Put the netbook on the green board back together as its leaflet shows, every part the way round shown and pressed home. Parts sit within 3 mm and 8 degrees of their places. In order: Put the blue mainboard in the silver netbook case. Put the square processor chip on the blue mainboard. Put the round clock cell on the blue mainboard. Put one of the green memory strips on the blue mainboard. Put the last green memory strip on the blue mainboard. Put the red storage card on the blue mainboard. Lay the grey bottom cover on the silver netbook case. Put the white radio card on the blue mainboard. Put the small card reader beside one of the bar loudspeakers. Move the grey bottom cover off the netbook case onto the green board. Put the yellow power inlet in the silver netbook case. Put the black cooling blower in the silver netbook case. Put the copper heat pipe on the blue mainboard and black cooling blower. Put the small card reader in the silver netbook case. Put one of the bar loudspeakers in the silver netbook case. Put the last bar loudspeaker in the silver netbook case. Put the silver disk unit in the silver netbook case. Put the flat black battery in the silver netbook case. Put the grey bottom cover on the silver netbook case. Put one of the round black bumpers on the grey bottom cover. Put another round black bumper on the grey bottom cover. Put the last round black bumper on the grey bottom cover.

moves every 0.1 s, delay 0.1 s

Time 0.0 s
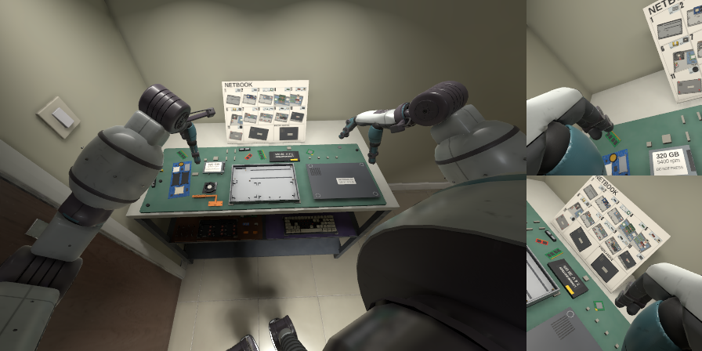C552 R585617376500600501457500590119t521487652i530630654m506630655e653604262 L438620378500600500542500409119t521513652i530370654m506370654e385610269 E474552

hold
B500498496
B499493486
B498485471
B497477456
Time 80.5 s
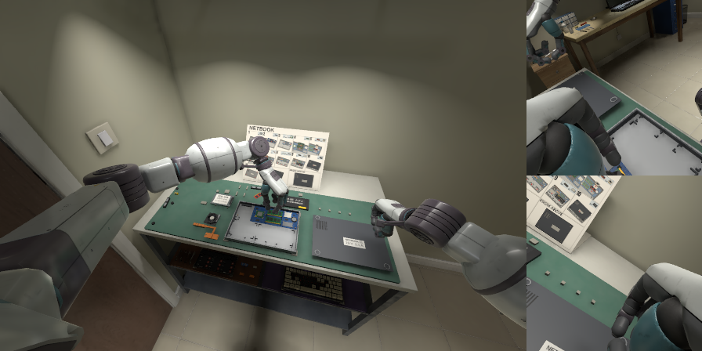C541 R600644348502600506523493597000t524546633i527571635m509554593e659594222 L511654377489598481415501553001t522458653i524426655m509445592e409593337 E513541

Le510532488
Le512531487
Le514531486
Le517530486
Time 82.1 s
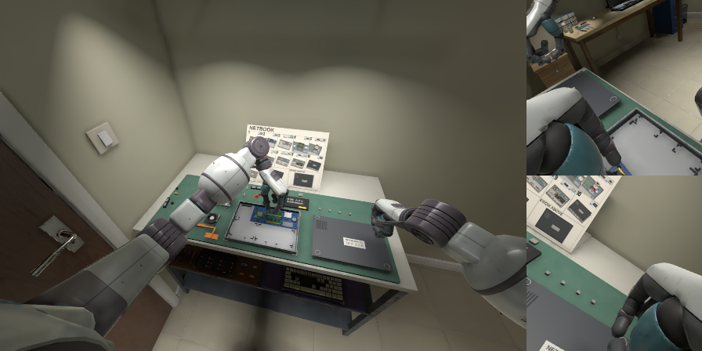C541 R600644347502600506523493597000t524546633i527571635m509554593e659594222 L511654377489598481415500553001t522458653i524426655m509445592e428624321 E513541

R487502510500496501500t500493500i499506500 L485499503501491500500e473494498
R477504517500494501500t500490500i499509500 L474498506501485499500e463497491
R469506522500493501500t500491500i499509500 L466497507501481498500
R460508527500491500500 L456497509502475498500
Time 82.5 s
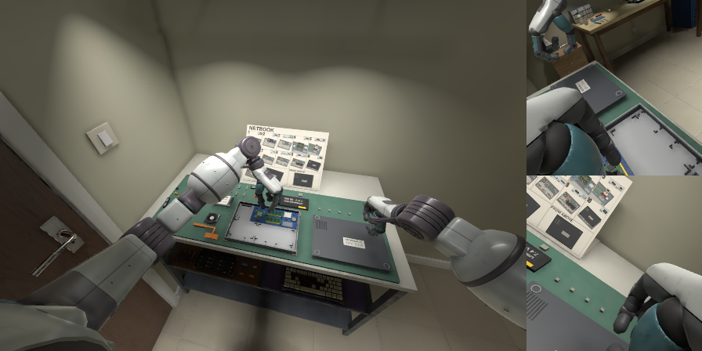C541 R592646354500600506515494599010t524537633i526580635m509555593e655600230 L502654379493598481407500536001t522458653i524426655m509445592e416624319 E513541

R455509533500488500500e477522542 L449496510503470498500
R451509536500487501500e475520545 L444495511503467498500
R449510537499487501500e472518546 L442495511504466498500
R448512536499487501500e469518545 L442496510504466499500
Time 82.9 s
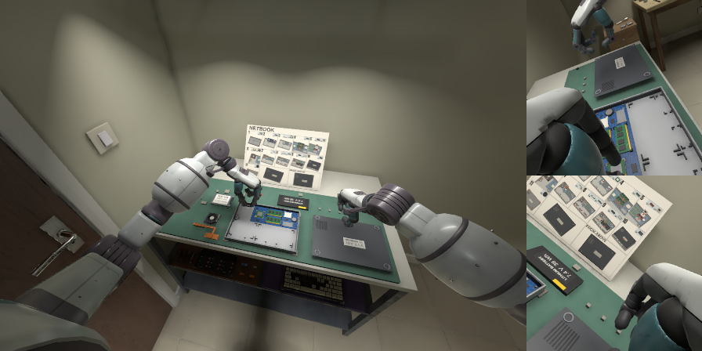C541 R573650367498600505498495600014t524534633i526583635m509555593e645608247 L481652384502599484400501492001t522458653i524426655m509445592e395626304 E513541

R449511537500487501500e468515544 L443495510504466499500
R450513536500487502500e468512542 L444496510504466499500
R450513536500487501500 L444495510504466500500
R450513536500487501500 L444494511504466501500e470499461
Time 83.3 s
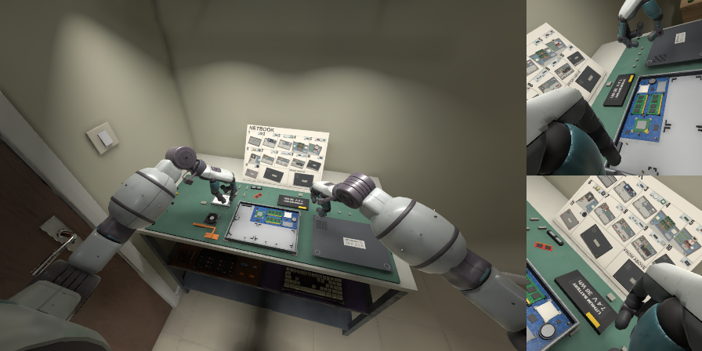C541 R552655382496600503480496598014t524534633i526583635m509555593e632613266 L458649388509599492415503447001t522458653i524426655m509445592e377626287 E513541

R450514537500487501500 L444495511504466502500e476500463
R450515537500487501500 L444497510503466502500e482502466
R450514537500487501500 L445495510503466502500
R449515536500487501500 L445496510503466503500
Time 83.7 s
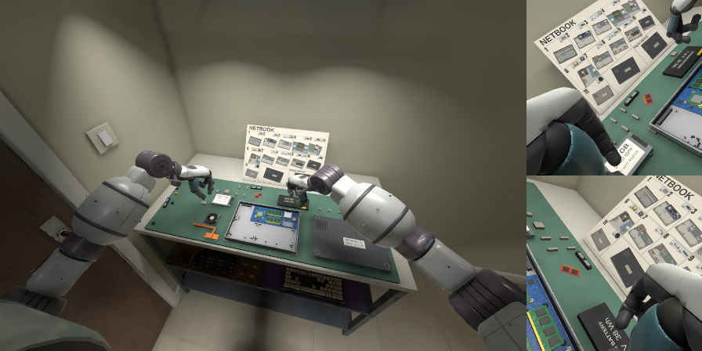C541 R532661398495600501462497592014t524534633i526583635m509555593e615614283 L436647393509600500449505414001t522458653i524426655m509445592e369626274 E513541

R450515536500487502500 L445496511503466504500
R451515536500488501500 L446496512503467504500
R453515535500488501500 L448496511502468504500e507510492
R458514530500490501500 L455497509501471503500
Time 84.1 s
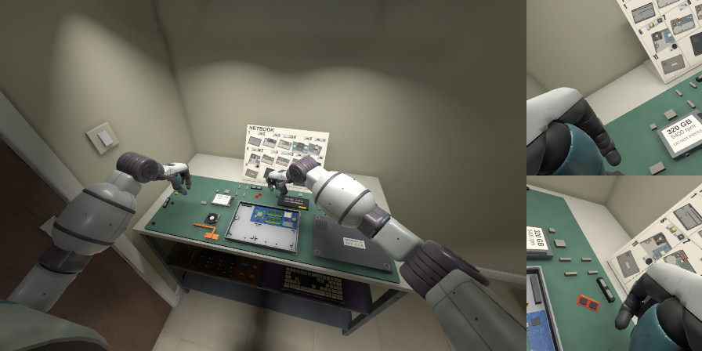C541 R512667412494600499446498584014t524534633i526583635m509555593e595612299 L413645398504600506492506401001t522458653i524426655m509445592e368628268 E513541

R466511525500492501500 L463498508501476503500
R476508518500494500500 L473499506500482503500
R483505513500495500500 L481499504500488503500
R492504506 L490500502500493502500
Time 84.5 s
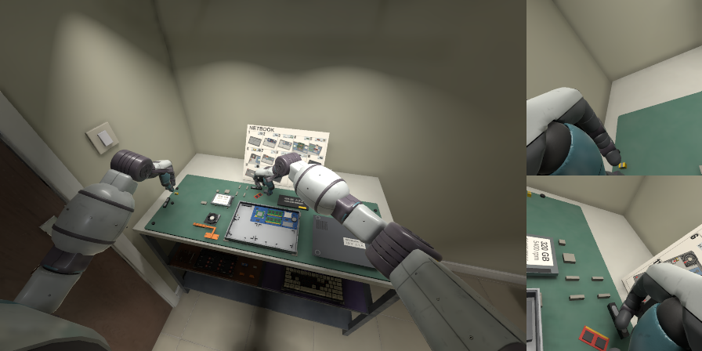C541 R500670420494600497438499578014t524534633i526583635m509555593e580609307 L401644401500600507519507402001t522458653i524426655m509445592e371630269 E513541

hold
R501500500
hold
hold
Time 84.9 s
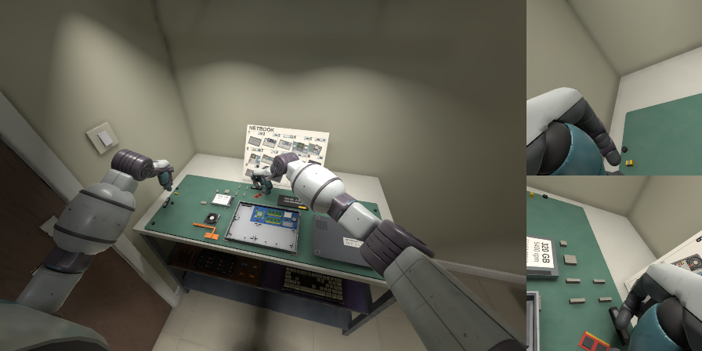C541 R500671421494600497437498578014t524534633i526583635m509555593e579609307 L400644401498600507521507403001t522458653i524426655m509445592e371630269 E513541

R498503499
R496506498
R495509496501500500500e500503498
R494511495e500504497
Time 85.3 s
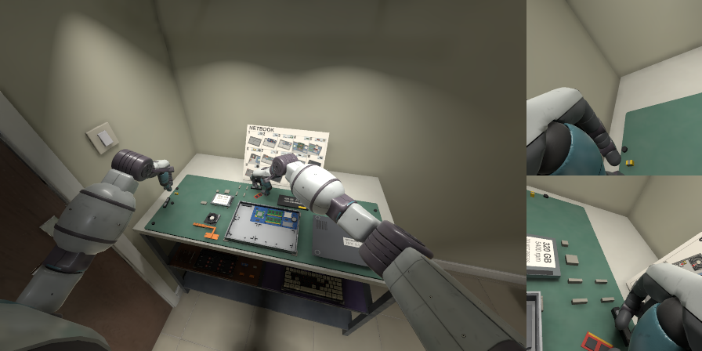C541 R498673420494600497437498578014t524534633i526583635m509555593e579610307 L400644401498600507521507403001t522458653i524426655m509445592e372630269 E513541

R494512495e499505497
R494512495500500501500e497506497
R497510498 L500500500
R499508500
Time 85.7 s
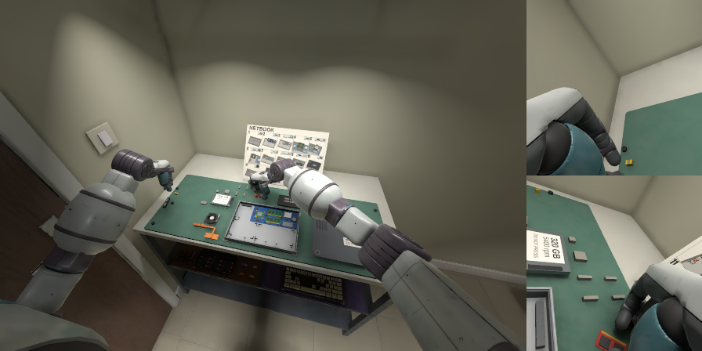C541 R496677418493600498437497578014t524534633i526583635m509555593e578612305 L400644401498600507521507403001t522458653i524426655m509445592e372630269 E513541

R500507500
R500505499
R500502500
hold
hold
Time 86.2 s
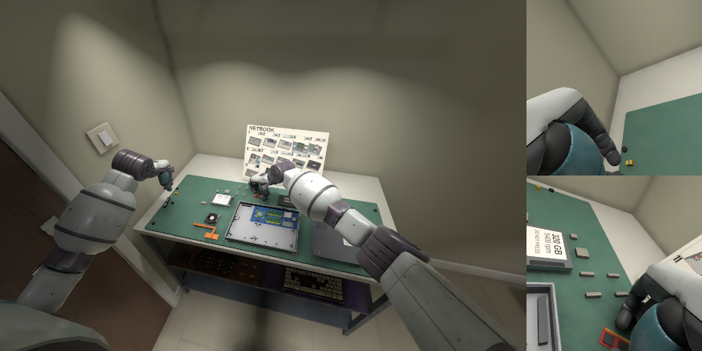C541 R496679419493600498437497578014t524534633i526583635m509555593e577612305 L400644401498600507521507403001t522458653i524426655m509445592e372631269 E513541

Rt500503500i500496500
Rt500505500i500495500
hold
Ri501495500
Ri501495500
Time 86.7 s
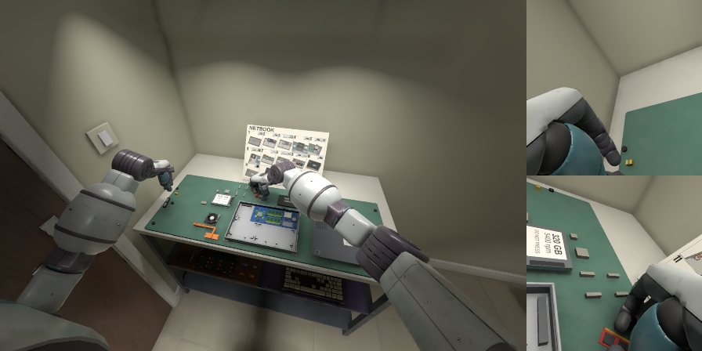C541 R496679419493600498437497578007t524539633i526578635m509555593e577612305 L400644401498600507521507403001t522458653i524426655m509445592e372631269 E513541

Ri501495500
Rt500497500i500499500
R500501500t500500499i500498499m500500498
R500498500t500502499i500497498m500499496
R500492499t500503499i500496498
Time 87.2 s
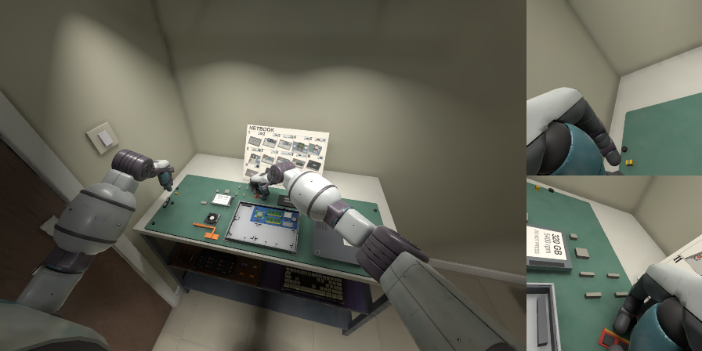C541 R496679419493600498437497578006t524538632i527575635m509555592e577612305 L400644401498600507521507403001t522458653i524426655m509445592e372630269 E513541

R502483498500498500500t501504499i501496499m500500496
R504475496500494500500m500500496
R508475490500485500500m500500496
R511478484500477500500t500505499i500496499m500500496
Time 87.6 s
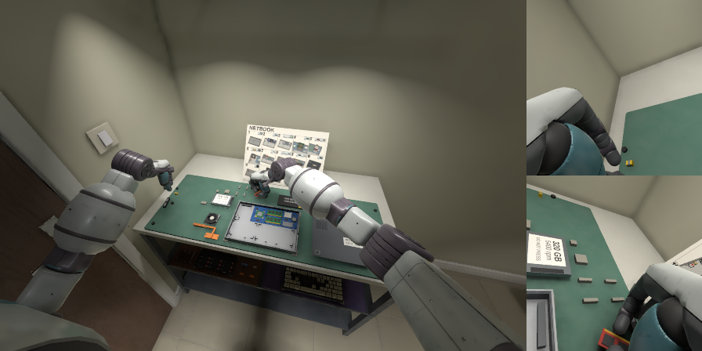C541 R497671417493600498433497574006t524538633i527575635m509554586e581610306 L400644401498600507521508403001t522458653i524426655m509445592e372630269 E513541

R515484479499470500500i500495498m500500496
R517487477499467500500
R517490476499466501500m500500497
R517493476499465501500
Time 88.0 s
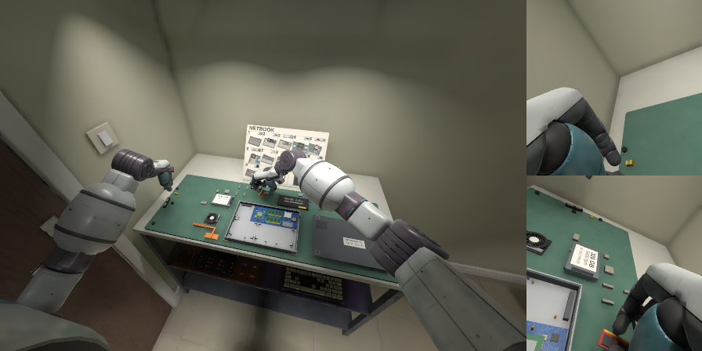C541 R503665409495600497409497541006t524538634i527574636m509554582e586607306 L400644401498600507521507403001t522458653i524426655m509445592e371630269 E513541

R517495476498465500500t501505498m500501498
R517496476498465500500e495486510
R516498476498466499500e494486510
R517499476498466499500e493487510
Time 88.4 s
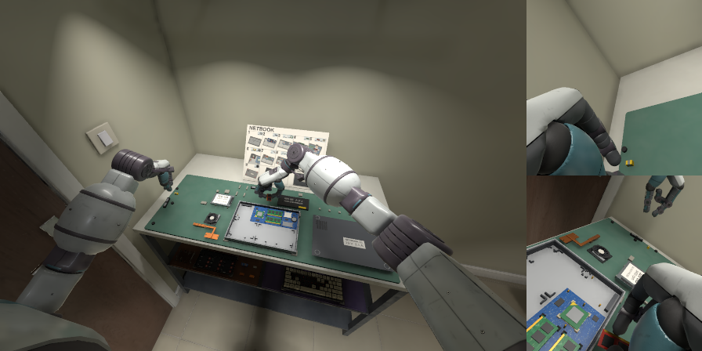C541 R510663399497600495400497494006t524538634i527574636m509555579e586603309 L400644401498600507521507403001t522458653i524426655m509445592e372630269 E513541

R517501475498465499500e491489509
R517500475498465500500
R516501476499465499500
R516504475499465499500
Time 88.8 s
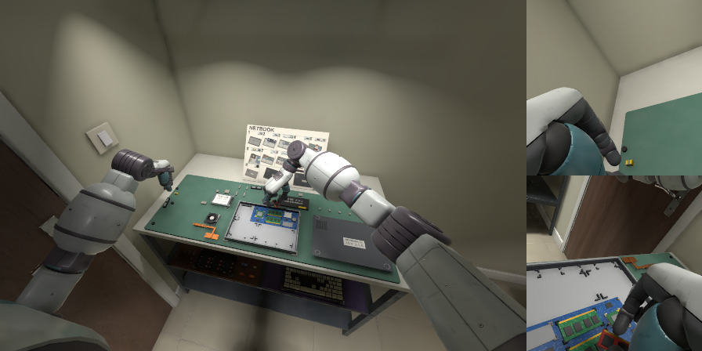C541 R517663389500600495414498449006t524538634i527574636m509555579e584600311 L400644401498600507521508403001t522458653i524426655m509445592e372630269 E513541

R516504475499465499500e496491506
R516505476498466499500e502483508
R516507477499468498500e505477510
R515511478498470498500e505483507
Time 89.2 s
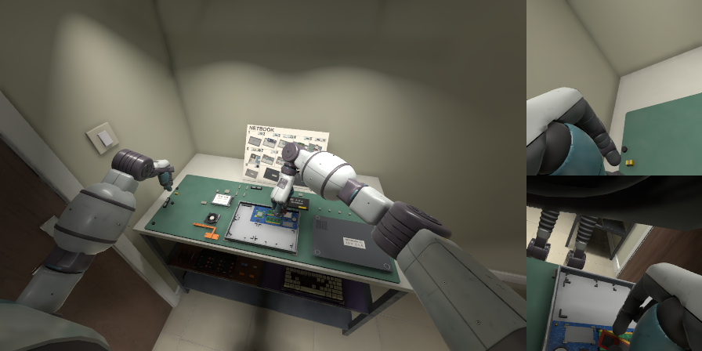C541 R524665379504600496447499415006t524538634i527574636m509555579e586594313 L400644401498600507521508403001t522458653i524426655m509445592e372630269 E513541

R512515483499477499500e500493503
R508520488499484499500e496503500
R504518494499492499500e494505500
R501515498
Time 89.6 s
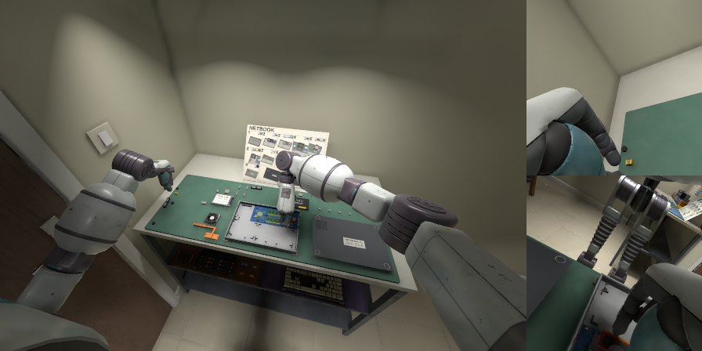C541 R528671373506600497474499403006t524538634i527574636m509555579e586594314 L400644401498600507521508403001t522458653i524426655m509445592e372631269 E513541

R500508500
R499502500500500500500
hold
hold
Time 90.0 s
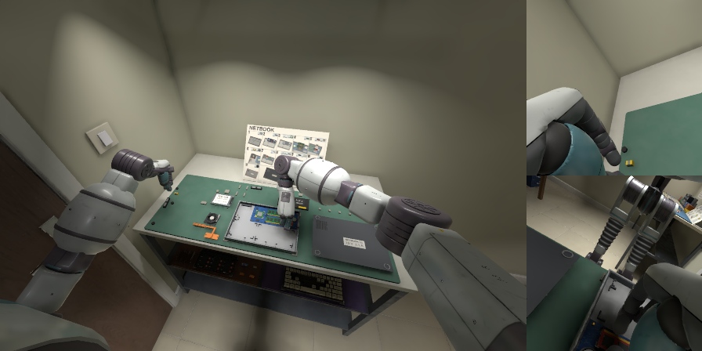C541 R528674373506600496475498403006t524538634i527574636m509555579e585594314 L400644401498600507521507403001t522458653i524426655m509445592e372630269 E513541

hold
R500501500
R500502500
R500503499
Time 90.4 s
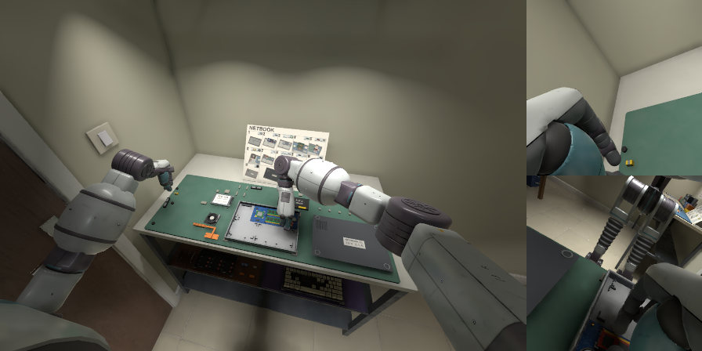C541 R528674373506600496475498403006t524538634i527574636m509555579e585594314 L400644401498600507521507403001t522458653i524426655m509445592e372630269 E513541

R500504498
R500504499
R500503500
R500503500
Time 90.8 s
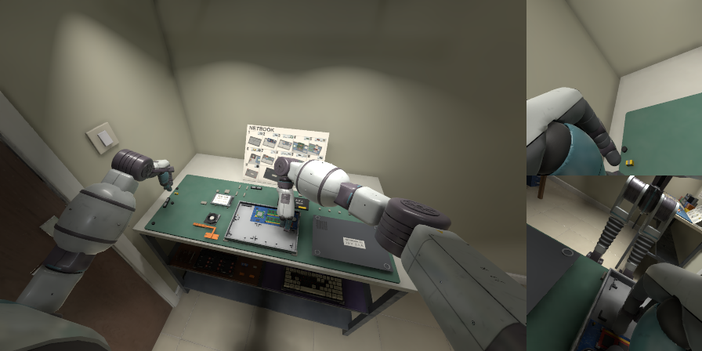C541 R528675372506600497475498403006t524538634i527574635m509555579e585595313 L400644401498600507521507403001t522458653i524426655m509445592e372630269 E513541

hold
hold
hold
hold
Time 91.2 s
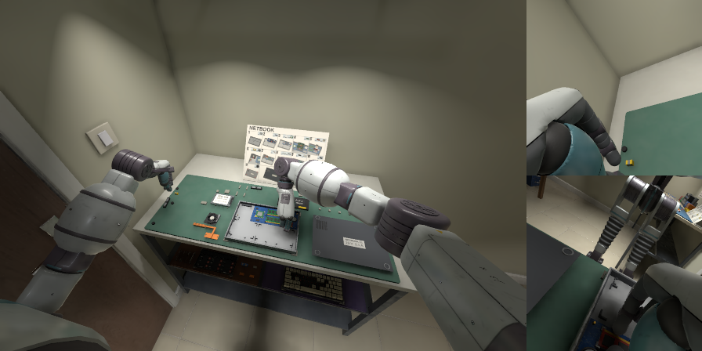C541 R528676372506600497475498403007t524538633i527574636m509555579e585595313 L400644401498600507521507403001t522458653i524426655m509445592e372630269 E513541

R500501500t500503499i500498499
R500500500t500500501i500499500
Rt500499500i500501500
hold
R500499500t500498500i500502500
R500498500t500498500i500502500
R500495500t500495500i499506500m500499503
R500492500t500497500i499506500m500500507
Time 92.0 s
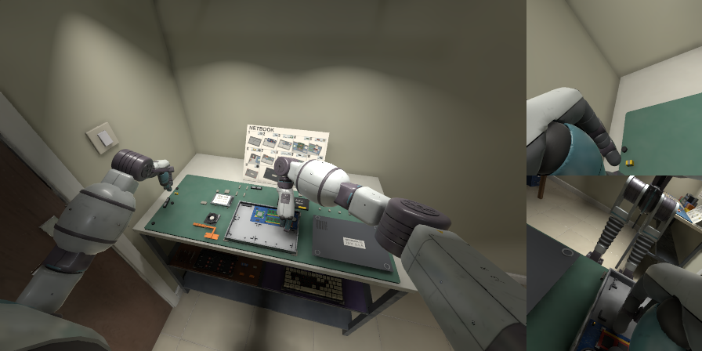C541 R528675372507600497475498403011t524535633i526578636m509555580e585595313 L400644401498600507521507403001t522458653i524426655m509445592e372630269 E513541

R500487500t500499500m500499509
R500485500m500500508e507488503
R500489500m500500506e506488503
hold
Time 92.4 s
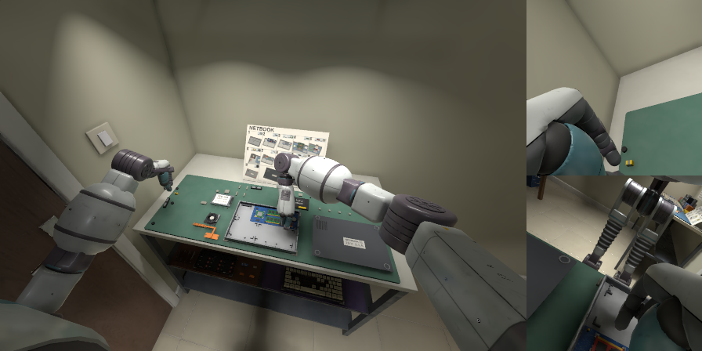C541 R528669372507600497475499403014t524534633i526582636m509554591e587591314 L400644401498600507521507403001t522458653i524426655m509445592e371630269 E513541

Rm500500502
R500500500
hold
Lt499501500i499498501
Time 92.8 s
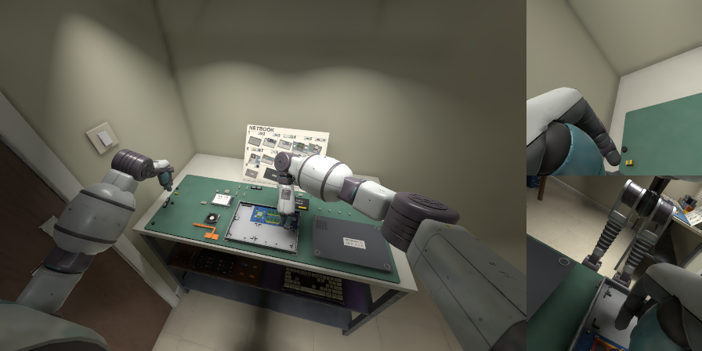C541 R528669372506600497475498403014t524534633i526582636m509554592e587591314 L400644401498600507521507403001t522458653i524426655m509445592e372630269 E513541

Lt499513502i498484503
Lt499532503i497465502
Lt500545500i498456498
Lt501537498i500465496
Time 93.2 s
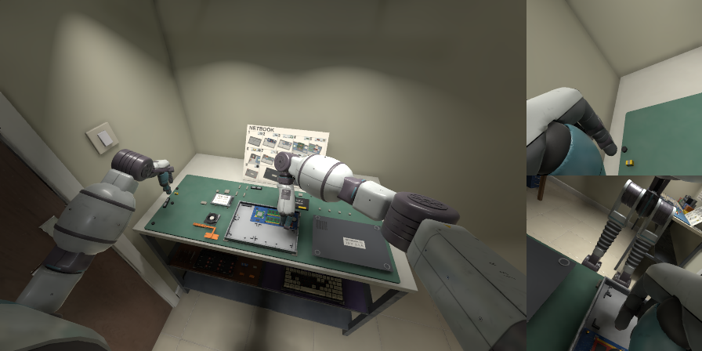C541 R528669372506600496475498403014t524534633i526582636m509554592e587591314 L400644401498600507521507403049t521488656i521392657m509445592e371630269 E513541

Lt501526496i501479496
hold
Li500497499
hold
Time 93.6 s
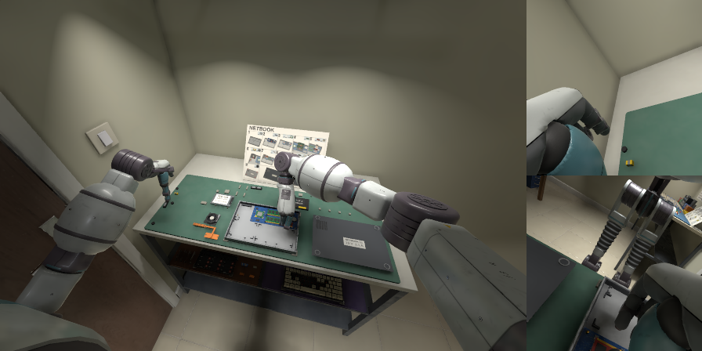C541 R528669372506600496475498403014t524534633i526582636m509554592e587591314 L400644401498600507521507403084t522513652i522372653m509445592e371630269 E513541

hold
hold
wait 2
Le508506500
Le520516501
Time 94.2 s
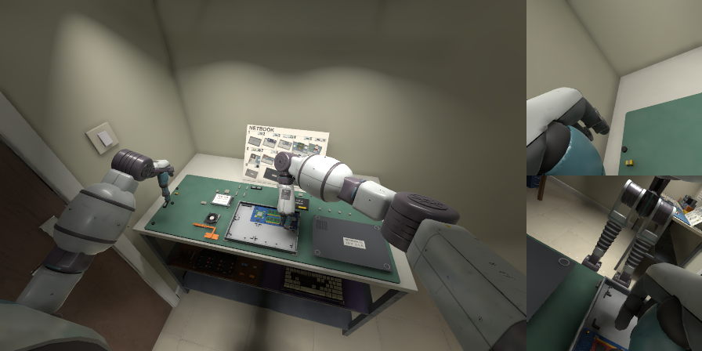C541 R528669372506600496475498403014t524534633i526582636m509554592e587591314 L400644401498600507521507403085t522514652i522371653m509445592e372631269 E513541

Le531523503
Le535525504
Le537523505
Le537521506
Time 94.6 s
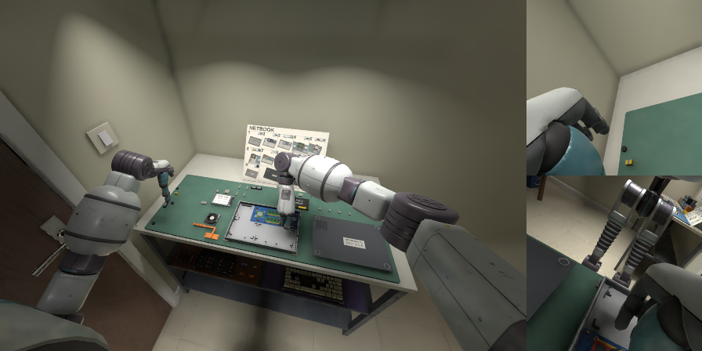C541 R528669372506600496475498403014t524534633i526582636m509554592e587591314 L400644401499600507521508403085t522514652i522371653m509445592e386641270 E513541

Le538519507
Le538518508
Le539516509
Le539514510
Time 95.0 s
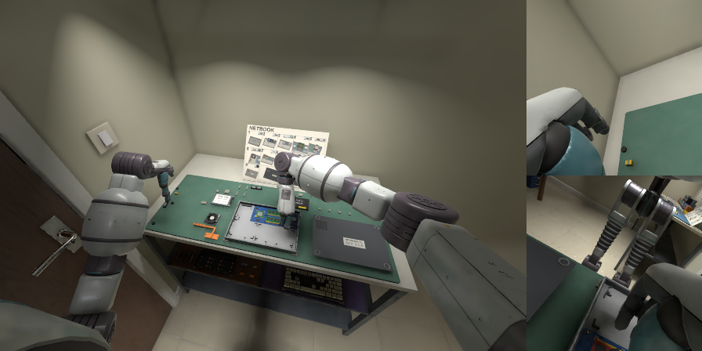C541 R528669372506600497475498403014t524534633i526582636m509554592e587591314 L400644401499600507521508403085t522514652i522371653m509445592e401648273 E513541

Le540511510
Le540509511
Le533507509
hold
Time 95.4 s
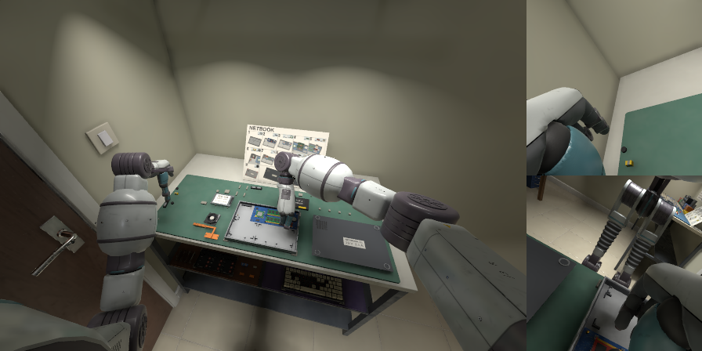C541 R528669373506600497475498403014t524534633i526582636m509554592e587591315 L400644401499600508521508403085t522514652i522371653m509445592e417652277 E513541

hold
hold
hold
hold
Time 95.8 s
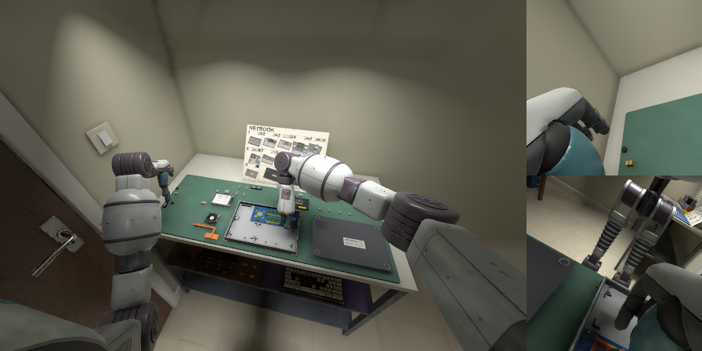C541 R528669372506600497475498403014t524534633i526582636m509554592e587591314 L400644401498600507521508403085t522514652i522371653m509445592e418652277 E513541

hold
hold
hold
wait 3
R507499500500505500500i500499500 L507501497t500495501i500501500
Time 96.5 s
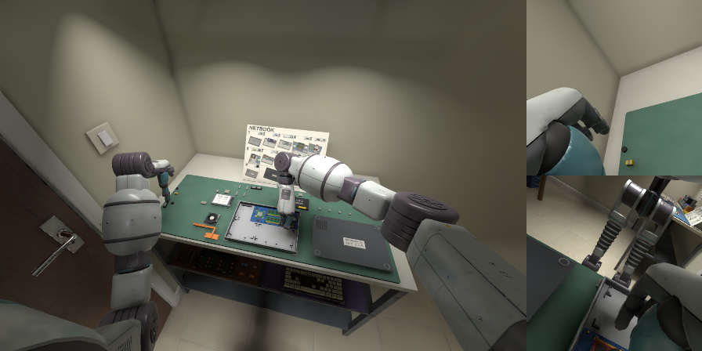C541 R528669372506600496475498403014t524534633i526582636m509554592e587591314 L400644401498600507521508403085t522514652i522371653m509445592e418652277 E513541

R514499500500510500500t500501500i500498499 L515502493500499500500t500490501i500504501
R525498500500516501500t501503499i501496498m500500498 L526503489500498500500t500488501i500506501
R532497499500520501500t500501500i500500499m500500501 L534503485499497500500t500489500i500506500
R544496499500527500500i500501500e547501477 L543503481499497499500t500490500i500506499e516509485
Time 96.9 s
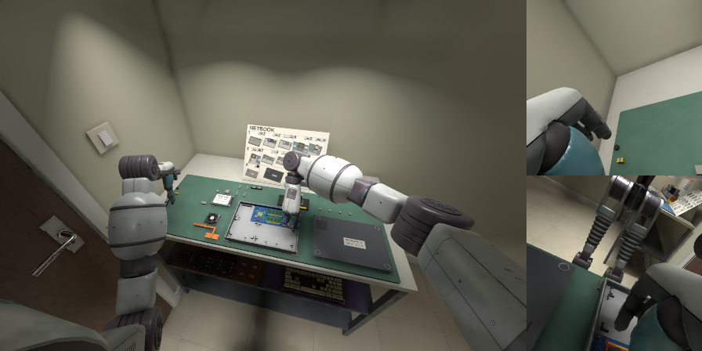C541 R537668372506600495456498410010t524536633i526579634m509554592e597592310 L409645397498600507524507403067t522500653i522381656m509445592e423655274 E513541

R550496498500532500500i500502501e553501470 L552504479499497499500t500490500i500507499e510508480
R555496499500536501500e557502464 L555506476499496499500t500490499i500508499e498506478
R555496499500537501500e555502460 L557507475499496499500t500490494i499509500e502506480
R556497499500537501500e553502457 L557508475499496499500t501489487i499510496e499505482
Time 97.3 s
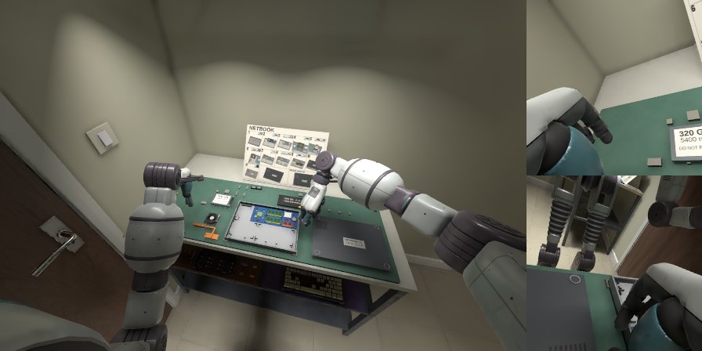C541 R557667372503600493419499441012t524535633i526581635m509554593e618592297 L430647387499600506529506405048t522487651i522391655m509445592e425658265 E513541

R556498498500537501500e550501455 L558508476499496499500t503490482i501510490e506505486
R557498499501537501500e547499453 L557507476499495499500i502510485e500502490
R556500498501537501500e543498452 L557509475499496498500t501494493i503509485e506503491
R556499499501537501500e539496452 L556509476499496499500t499492498i502509491e501501496
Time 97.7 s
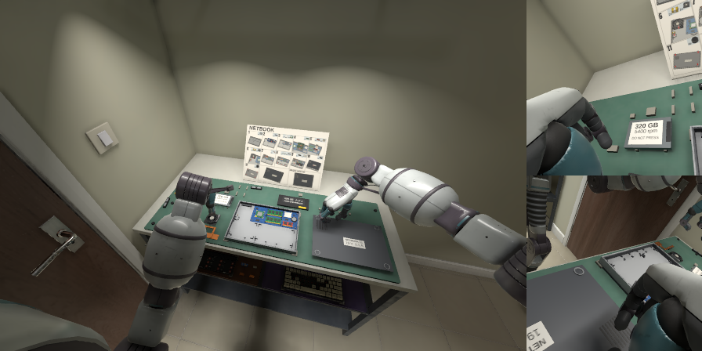C541 R580666371499600493401498488012t524535633i526581635m509554593e637592278 L454650377500600506535506407030t525476634i524407639m509445592e426659260 E513541

R556500498500537500500e536495453 L557509476499496499500t500490500i502509497e509502497
R556500499501537500500e533493453 L556508476499496499500e505500503
R556502498501536500500e530492454 L557510476499496498500t500496500i500505500e512502502
R556502498501536500500e526491456 L556510476499496498500t500500499i500504500e523504499
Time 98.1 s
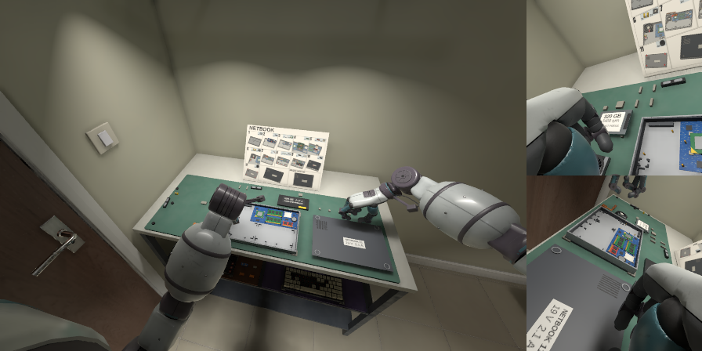C541 R602666370496600494408499539012t524535633i526581635m509554593e650589260 L477654367501600506541505409015t524466634i525416636m509445592e429660260 E513541

R552501498501535500500e523490460 L557510476499496498500t500501500e536506494
R546501498501531500500e518490466 L557509476499496499500t500499500e540505491
R538502498501526500500e513491473 L557511475499496499500t500500499i500502499e541504490
R528502500501519500500e509493481 L556511476499496499500t500496498i501505498m500500498e540503489
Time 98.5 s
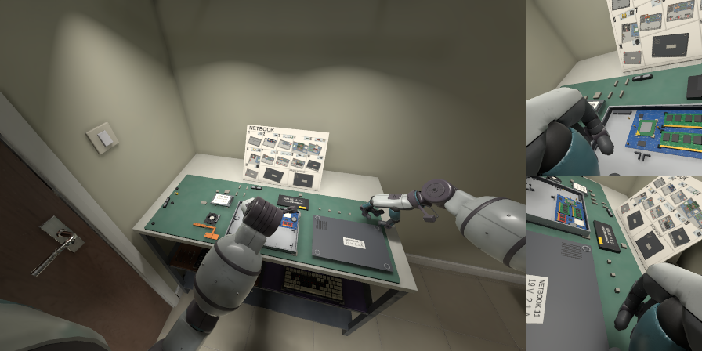C541 R621666370494600496433498574012t524535633i526581635m509554593e657585247 L500658357503600505546504411013t524466633i526419635m509445592e444662256 E513541

R519502500501513500500 L556512476499496499500t500501500i500501500m500500501e540501489
R510502500501507500500 L556511476499496499500t500498500i500502500m500501500e539500490
L557510476500496499500t500500501i500497501m500500501e530498499
L556511476500496499500e517496514
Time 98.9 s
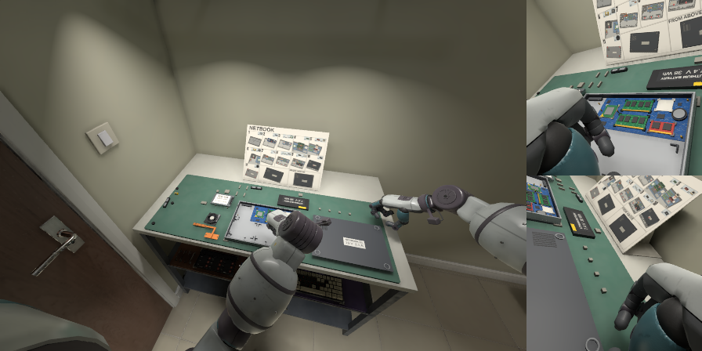C541 R626667370493600498443498582012t524535633i526581635m509554593e659584243 L523663347504600505552502414010t524464633i526421635m509446592e459662253 E513541

L553510477500496499500e510494525
L545509481499497499500e511494523
L538508484499498499500e512494519
L529506487499498499500e512496512
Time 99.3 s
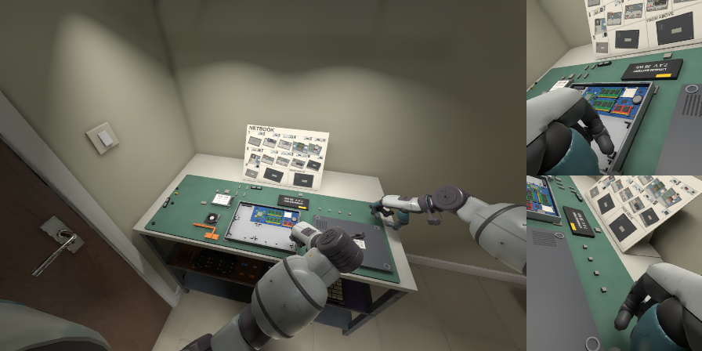C541 R626667369493600498443498582012t524535633i526581635m509554593e659584243 L542666338504600506556503417012t524465633i526419635m509445593e464660261 E513541

L520503491e511497504
L510503495e507499499
L503501499499500499500
hold
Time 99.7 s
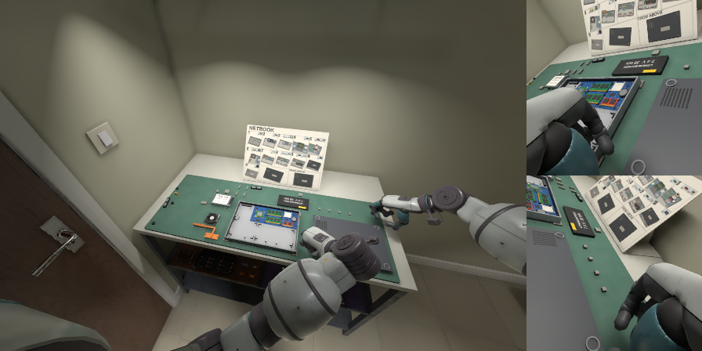C541 R626667370493600498443497582012t524535633i526581635m509554593e659584244 L548668336504600505557502418012t524465633i526419635m509445593e467659262 E513541

hold
hold
R498503498 L502502502e499499505
R495507496 L505504504e498498509
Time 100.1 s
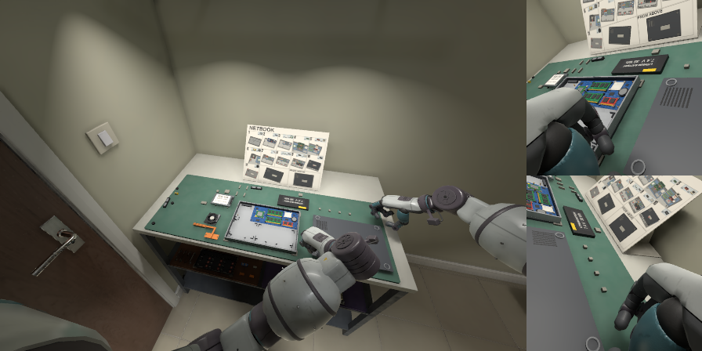C541 R626667370493600498443497582012t524535633i526581635m509554593e659584243 L548668336505600505557501418012t524465633i526419635m509445593e467659263 E513541

R492511494499500499500 L507507505e499497512
R491512494 L508508506e499497511
R492512495 L508510506e499498511
R496511497500499500500 L508510506500500499500e499498510
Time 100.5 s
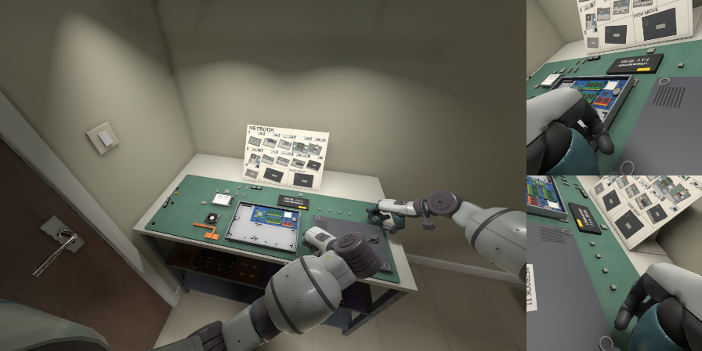C541 R623672367494600497443499582012t524535633i526581635m509554593e658585243 L551671338505600505557501418012t524465633i526419635m509445593e467658267 E513541

R498509499 L505510504e498499506
R500507500 L502509502
R500504500 L500507500
L500505499
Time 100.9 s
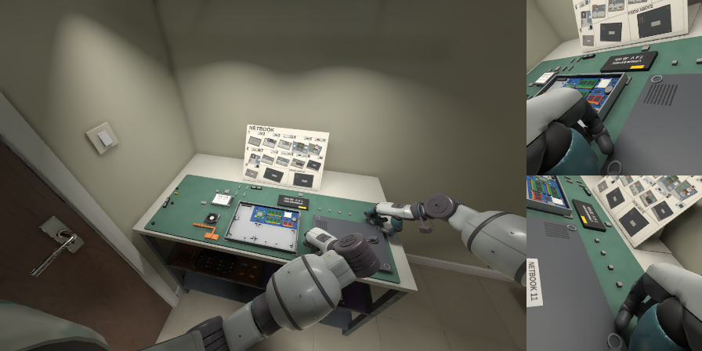C541 R623674367494600497442499582012t524535633i526581635m509554593e658587243 L552675339505600505557501418012t524465633i526419635m509445593e466658268 E513541

hold
Ri499500500
hold
Rt501500501 L500501500i499500500
Ri500500501
Rt501503501i500497501 Lt500497500i500503500
Rt500504500i500496500 Lt500496500i501505500
